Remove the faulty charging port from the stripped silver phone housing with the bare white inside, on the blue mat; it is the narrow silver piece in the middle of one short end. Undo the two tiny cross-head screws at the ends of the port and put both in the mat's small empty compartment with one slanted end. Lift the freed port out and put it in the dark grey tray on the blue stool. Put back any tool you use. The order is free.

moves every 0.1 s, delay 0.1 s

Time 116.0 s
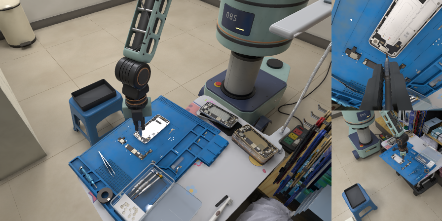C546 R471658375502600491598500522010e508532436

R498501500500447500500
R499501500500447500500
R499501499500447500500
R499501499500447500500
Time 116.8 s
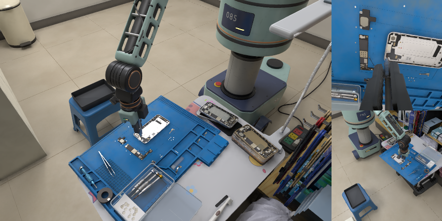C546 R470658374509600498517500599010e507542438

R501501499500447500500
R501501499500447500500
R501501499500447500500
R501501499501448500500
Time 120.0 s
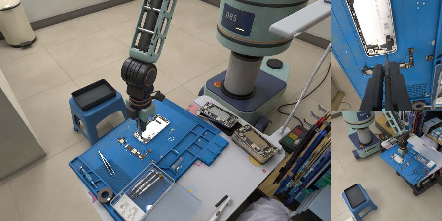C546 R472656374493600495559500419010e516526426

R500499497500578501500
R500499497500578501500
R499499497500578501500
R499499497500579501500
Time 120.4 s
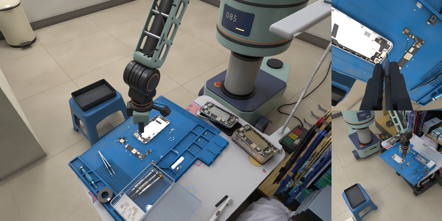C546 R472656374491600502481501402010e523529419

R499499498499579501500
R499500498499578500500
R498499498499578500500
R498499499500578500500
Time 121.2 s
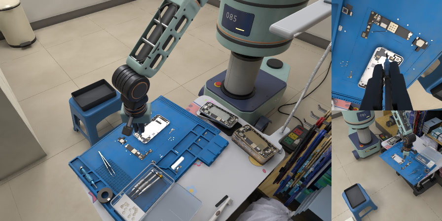C546 R471656373502600509403500525010e527541417

R498499501500543500500
R499499501500537500500
R499500501500531500500e505507497
hold
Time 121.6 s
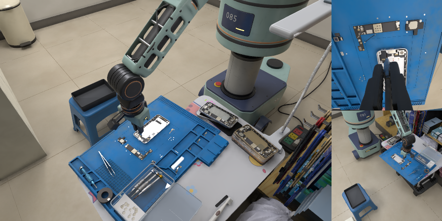C546 R470656373506600507425500566010e527542417

hold
R500499500500504500500
hold
hold
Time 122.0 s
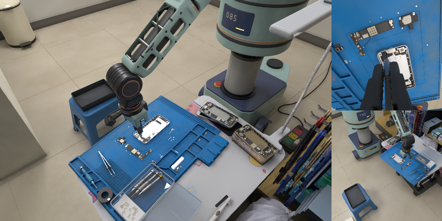C546 R470656373507600506434500575010e528543416

R500499500
R500500500
R500501500500499500500
R500502500500498500500
R500503500500497500500
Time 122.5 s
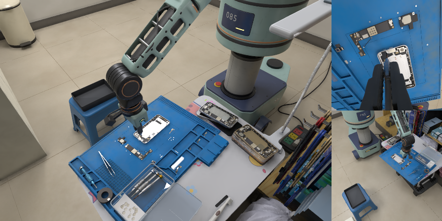C546 R470657373507600506434500575010e528544417

R500503500500496500500
R500503501500495500500
R501503500500490500500
R501502500500480500500
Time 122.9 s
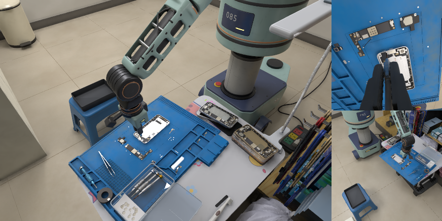C546 R470658373507600507430500572010e528545417

R501501500500471500500
R501501500500464500500
R502501500500458500500
R502501500500451500500
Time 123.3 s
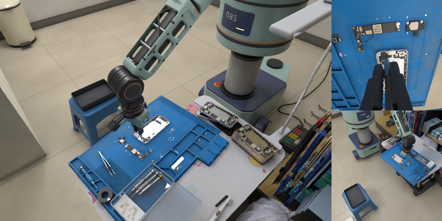C546 R471658373504600508411500545010e529544416

R502501500500444500500
R502501500500440500500
R503501500500438500500
R503501501500437500500
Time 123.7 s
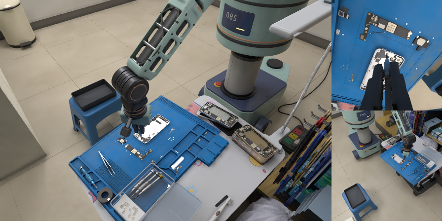C546 R471658373500600509400500496010e530540415

R503501501500436500500
R502501501500436500500
R502501502500436500500
R502501502500437500500
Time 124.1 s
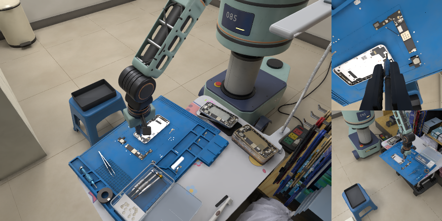C546 R472658373493600507429500429010e529534415

R502501502500437500500
R501501502500437499500
R501501502501437499500
R501501502501437499500
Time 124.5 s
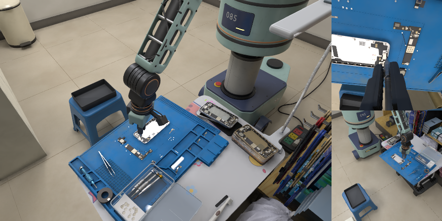C546 R472658374491600501487500401010e525529418

R500501502500436500500
R500501503500436500500
R500501502500436500500
R499501502500437500500
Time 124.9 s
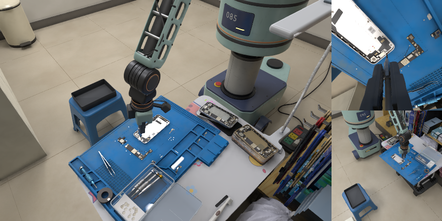C546 R472658374491600496544500410010e519527423

R499501502500437499500
R499501502500437499500
R499501502500437499500
R498501501500437500500
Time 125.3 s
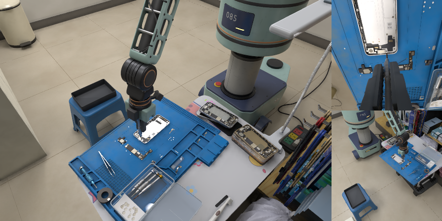C546 R472658375497600491593500463010e511528431

R498501501500437500500
R498501501500437500500
R498501501500437500500
R498501500500437500500
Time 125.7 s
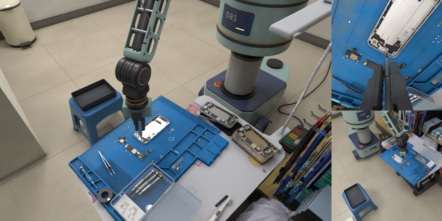C546 R471658375503600491596500527010e507533437

R498501500500437500500
R497501500500437500500
R498500499500437500500
R498500499500437500500
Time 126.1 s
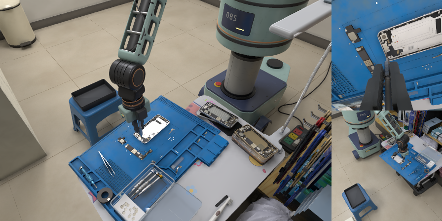C546 R471658374507600494566500575010e506539440

R498500499500437500500
R499500499500437500500
R499500498500437500500
R501500498500437500500
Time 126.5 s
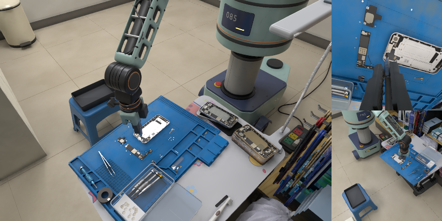C546 R470658374510600500506500600010e508545439

R501500498500437500500
R501499498500437500500
R501498499500445500500
R501494499500462500500
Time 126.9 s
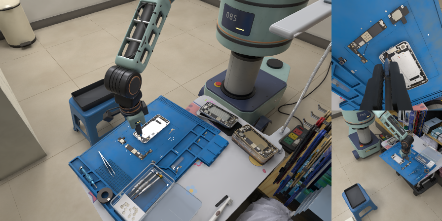C546 R470658373507600506438500578010e510548436

R500492499
hold
R500496500500508500500e497499504
R500499501500532500500
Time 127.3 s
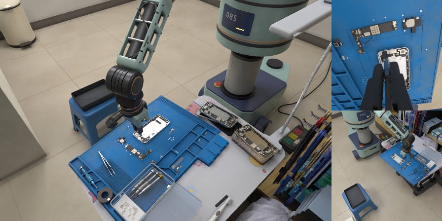C546 R470656373506600507426500567010e510546436

R499500502500555500500
R499500502500571500500
R499499503500578500500
R500499503500580500500
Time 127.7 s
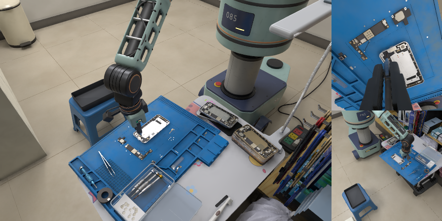C546 R470656373509600503469500595010e508545439

R501499503500581500500
R501499503500582500500
R501499503500582500500
R502499503500582500500
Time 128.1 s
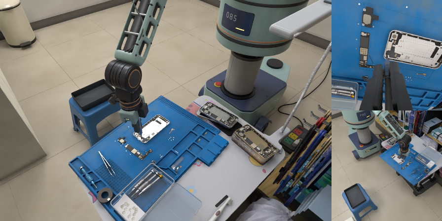C546 R470656374507600495559500580010e506538440

R502499502500582500500
R503499501500582500500
R503499500500582500500
R502499500500582500500
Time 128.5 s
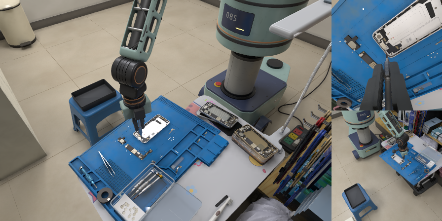C546 R471656375501600491600500508010e508530436

R502499500500582501500
R502499499500582501500e525489471
R501499498500582501500
R501499498500582500500
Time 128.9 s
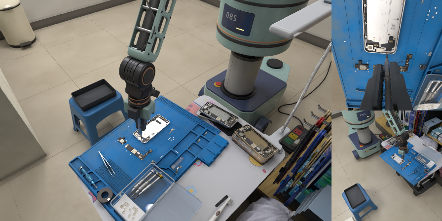C546 R472656374494600493578500438010e515526427

R501499498500582500500
R500498497500581501500
R500499497500581501500
R500499497500581501500
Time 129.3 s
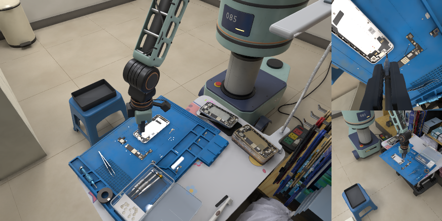C546 R472656374491600501494500400010e524528419

R499499497500582501500
R499499497500582501500
R499500498500582500500
R498500499499581500500
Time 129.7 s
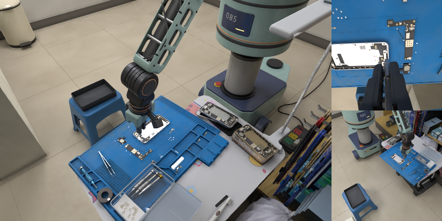C546 R472656373494600507428500431010e529534414

R498500499499581500500
R498499500500581500500
R498499500500582500500
R498499501500582500500
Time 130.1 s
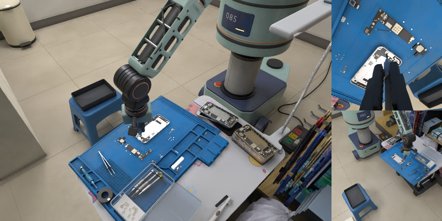C546 R471656373501600509400500509010e530541415

R498499501500571500500
R499500501500548500500
R500500501500526500500
hold
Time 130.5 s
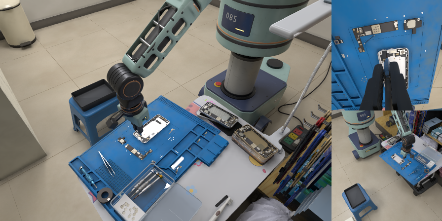C546 R470656373507600506429500570010e529543416

R500499500
hold
hold
R499501501
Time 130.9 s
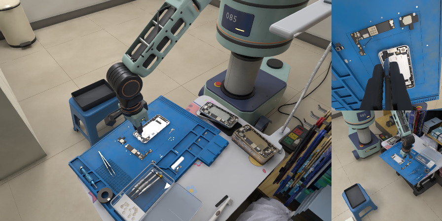C546 R470656373507600506433500574010e529543416

R499502501501500500500
R499503502501499500500
R499503501501498500500
R499503500500496500500
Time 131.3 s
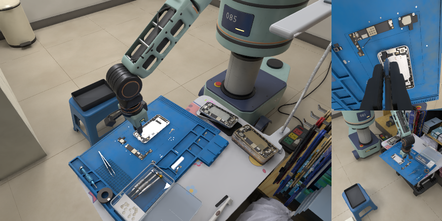C546 R470657374507600507432500574010e528544416

R500503500500494500500
R501502500500488500500
R501501500500482500500
R501501500500477500500
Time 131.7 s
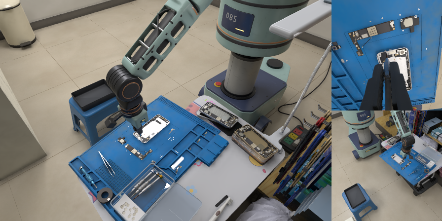C546 R470658373506600507425500567010e528545417

R501501500500475500500
R501501500500474500500
R501501500500473500500
R501501500500468500500
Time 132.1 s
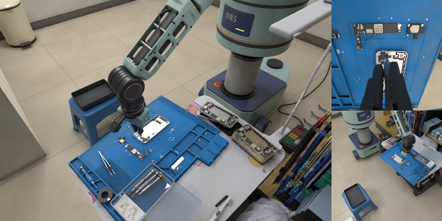C546 R470658373504600509411500545010e529544416

R502501500500462500500
R502501500500457500500
R502501500500457500500
R501501500500467499500
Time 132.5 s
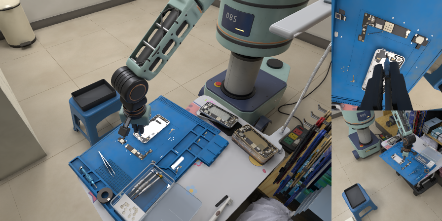C546 R471658373500600510400499505010e530542415

hold
hold
R500501500500497500500
hold
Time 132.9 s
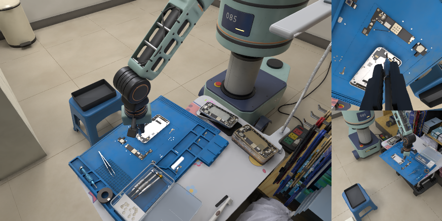C546 R471658373499600510401500488010e530541415

hold
R501501500500486500500
R501501501500473500500
R501501501500462500500
